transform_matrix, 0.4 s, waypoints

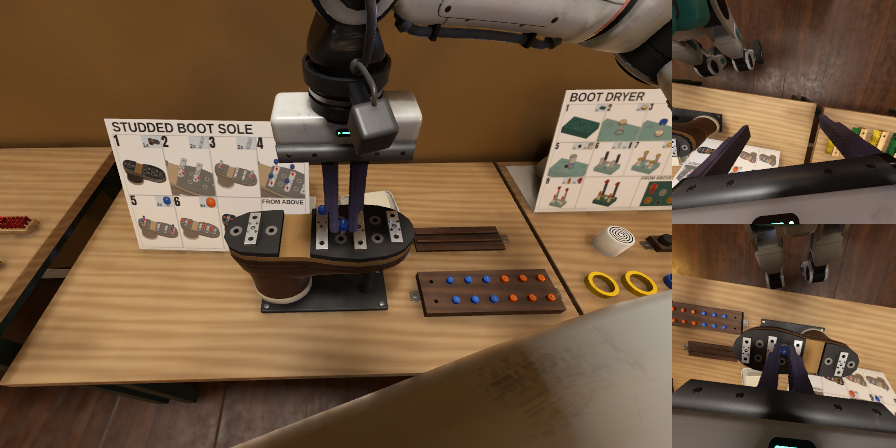R 362 -106 1012, 0 -1 -100, 29 96 -1, 13. L 366 381 1088, 0 0 -100, 0 100 0, 128. Base. Head -18 52. Camera 142 -23 1305, 59 -19 -79, -31 -95 0
right matrix: -0.958 0.287 -0.001 0.362 0.287 0.958 -0.009 -0.106 -0.001 -0.009 -1.000 1.012; gripper: 0.013
left matrix: -1.000 -0.001 0.000 0.366 -0.001 1.000 0.002 0.381 0.000 0.002 -1.000 1.088; gripper: 0.128
base: 0.000 0.000 0.000
head: -0.315 0.907

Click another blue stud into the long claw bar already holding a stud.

right matrix: -0.960 0.281 -0.001 0.372 0.281 0.960 0.001 -0.076 0.001 0.001 -1.000 0.997; gripper: 0.000
left matrix: -1.000 -0.001 0.000 0.366 -0.001 1.000 0.000 0.380 0.000 0.000 -1.000 1.088
base: 0.000 0.000 -0.001
head: -0.314 0.907
